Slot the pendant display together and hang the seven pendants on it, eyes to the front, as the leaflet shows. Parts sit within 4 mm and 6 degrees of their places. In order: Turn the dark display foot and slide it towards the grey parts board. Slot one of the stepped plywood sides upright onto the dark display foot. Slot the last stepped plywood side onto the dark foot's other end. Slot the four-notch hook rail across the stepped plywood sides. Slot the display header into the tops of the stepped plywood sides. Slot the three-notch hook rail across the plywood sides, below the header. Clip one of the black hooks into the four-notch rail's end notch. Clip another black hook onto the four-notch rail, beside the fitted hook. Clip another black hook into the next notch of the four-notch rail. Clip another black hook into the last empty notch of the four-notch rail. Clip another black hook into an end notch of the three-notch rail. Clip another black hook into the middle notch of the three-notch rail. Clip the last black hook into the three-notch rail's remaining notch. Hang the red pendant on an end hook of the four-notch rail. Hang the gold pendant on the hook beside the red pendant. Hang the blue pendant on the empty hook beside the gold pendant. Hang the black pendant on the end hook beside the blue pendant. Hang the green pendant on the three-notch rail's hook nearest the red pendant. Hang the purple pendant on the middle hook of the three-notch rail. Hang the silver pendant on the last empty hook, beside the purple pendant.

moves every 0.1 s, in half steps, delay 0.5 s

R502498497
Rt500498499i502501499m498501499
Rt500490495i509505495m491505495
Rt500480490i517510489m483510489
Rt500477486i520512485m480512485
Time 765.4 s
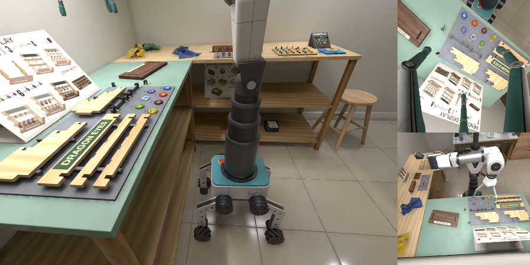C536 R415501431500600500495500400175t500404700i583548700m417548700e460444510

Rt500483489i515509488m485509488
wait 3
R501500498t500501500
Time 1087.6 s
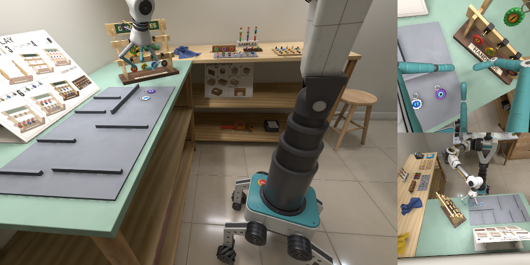C536 R431563464474591532571496570046t500471668i526515668m474515668e521473489

R522520464484468482500
R515512474489478488500
R511506483493486493500
hold
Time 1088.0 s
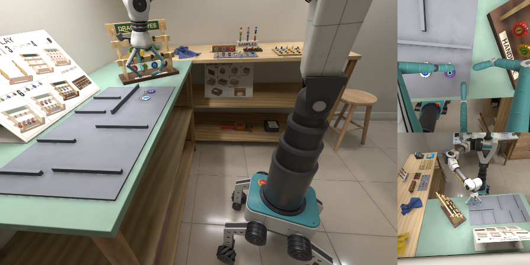C536 R438569452490599511544494590046t500471668i526515668m474515668e520480490

hold
hold
hold
hold
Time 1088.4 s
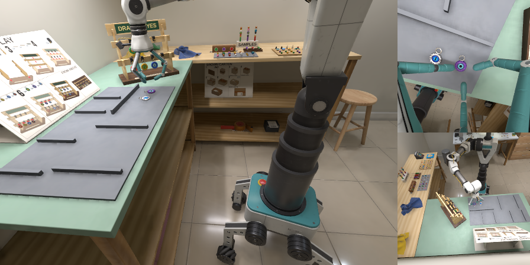C536 R442573446499600501527499596046t500471668i526515668m474515668e519484489

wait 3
R499510497500506500500
R501522496500514500500
R501538496500522500500
R502548494502526501500
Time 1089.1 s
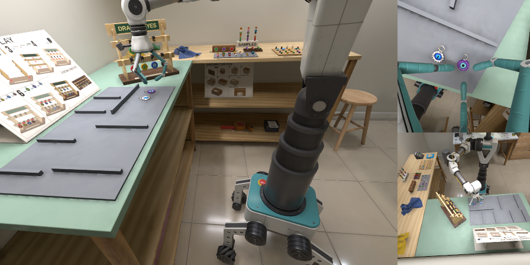C536 R442573445500600500525500597046t500471668i526515668m474515668e519485489

R501548496502524501500
R501542496502518501500
R502534497500512500500
R502526497
R501516498500502500500
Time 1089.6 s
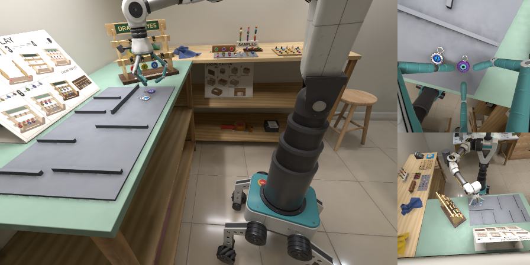C536 R442577445500600500532500595046t500471668i526515668m474515668e518487488

hold
hold
Rt500503500i497499500m503498500
Rt500508500i492496500m508496500
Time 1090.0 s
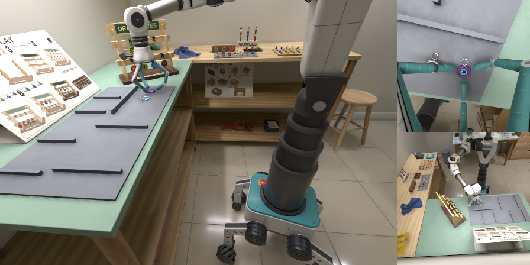C536 R442584445500600500541500591046t500471668i526515668m474515668e518490488

Rt500501500i499499499m501499499
Rt500507497i492495496m508495496
Rt500517491i481489489m519489489
Rt500525485i472484482m528484482
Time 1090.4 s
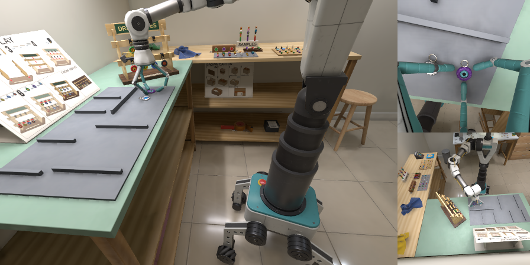C536 R442585445500600500541500591046t500471667i526515668m474515668e518491487

Rt500519489i476487485m524487485
R502496497i475486485m525486485
R502488497i476484485
R502470497t500520489m524484485
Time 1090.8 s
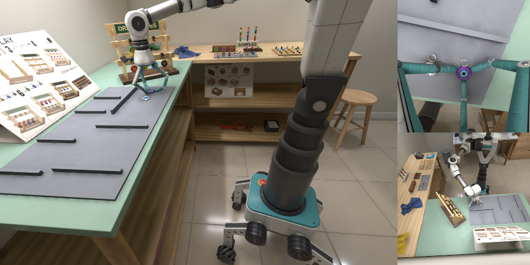C536 R442585445500600500541500591030t500479665i519511665m481510665e518491488

R501452498t500519489
R501444498m523485485
R501446498t500519489i477485485
R501462498t500518490i477485486m522485486
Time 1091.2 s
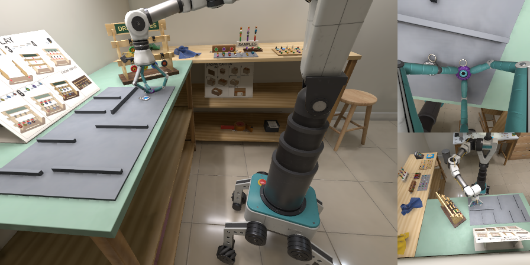C536 R442585445500600500541500591028t500480664i518512665m483512665e518491488

hold
hold
hold
Ri479485486m521486487
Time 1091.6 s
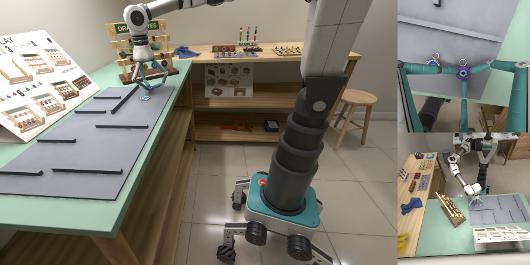C536 R442579445500600500541500591028t500480665i518512665m483511665e518487488

Rt500517491
Rt500516492i480486488m519487489
R501492506502506504500t500514493i482488489m517488490
R500484514506512509500t500513493i484489490m515489491
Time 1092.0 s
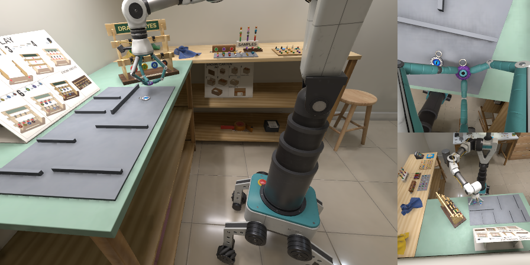C536 R442576445500600500541500591028t500480665i518512666m483511665e518486488

R497472529512522518500t500512494i485490491m514490492e519468522
R496462541516528526500i486490492e524452526
R494450559522540535500t500511495i487490492m513491493e534440533
R492440572527548542500e538438533
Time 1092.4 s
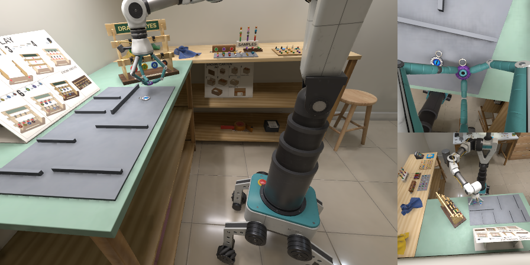C536 R442575445500600500542500591028t500480665i518511666m483511666e518486489

R491434581529554549500m512491493e537436528
R489430587532558553500t500511495i487491493
R488430589532560556500m511492494
R487430590531562557500i488492493
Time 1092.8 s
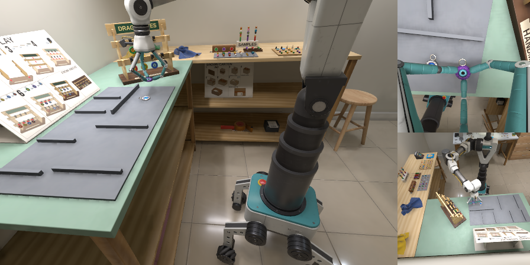C536 R440571452489599509554499584028t500479666i518511666m483510666e522479493

R484430591530562559500
R483432592530562559500
R481436591528558558500
R482444590528554555500
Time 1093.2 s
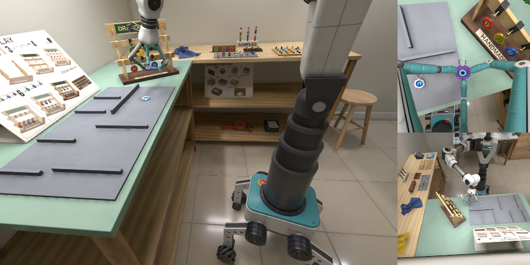C536 R437560467469590531576504565028t500479666i518510666m483510666e528469496

R481452584522548549500
R483464575518540541500
R486474560513530531500
R490482544510520521500
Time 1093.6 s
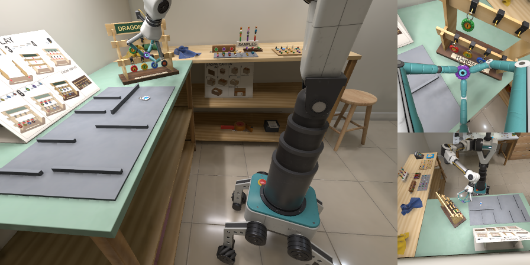C536 R434549483458572556589522539028t500479666i518510666m483510666e529463495

R495488525507512512500
hold
R501494503502502504500
hold
